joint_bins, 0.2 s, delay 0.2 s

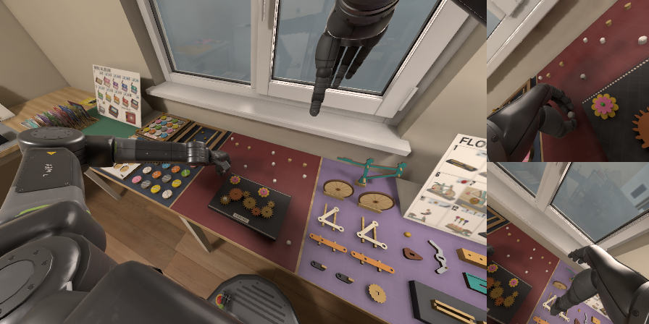R joints 116 9 -65 93 75 -113 77, 437 29 432, 0 0 -100, 100 0 0, 96, tips 15 -12 123, 21 106 124, 4 106 125, -13 107 122, -28 104 102. L joints 86 67 -109 110 40 -44 64, 484 314 15, 0 1 -100, -100 7 0, 20, tips 15 -29 125, 23 -64 126, 6 -65 126, -10 -40 66, -22 -40 59. Torso joints 249. Camera 107 35 574, 61 29 -74, 40 -92 -3

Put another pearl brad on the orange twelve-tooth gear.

128 128 128 128 128 128 128 255 128 128 128 128 128 128 128 128 128 128 128 128 128 128 128 128 128 128 128 128 128 128 36 128 124 128 128 132 128 128 132 128 128 128 128 128 128 128 128
